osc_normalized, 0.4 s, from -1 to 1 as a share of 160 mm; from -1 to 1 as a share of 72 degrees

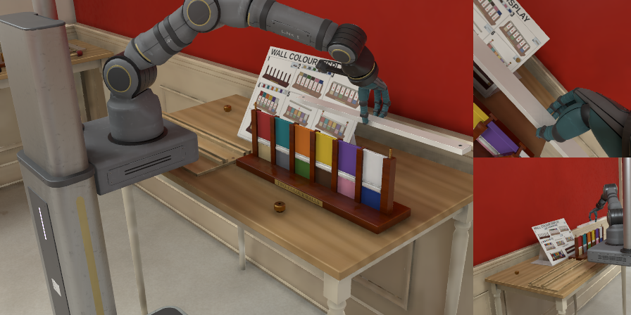R 418 -442 1006, 0 0 -100, 100 0 0, 25, tips 14 21 106, 18 59 106, 3 59 106. Base. Camera -563 -1205 1461, 56 72 -41, 78 -63 -5

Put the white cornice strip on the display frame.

[0.000, 0.004, 0.002, 0.000, 0.000, 0.000, 0.74, 0.000, 0.000, 0.000, 0.000, 0.000, 0.000, 0.000, 0.000, 0.000, -0.136, 0.606, -0.001]
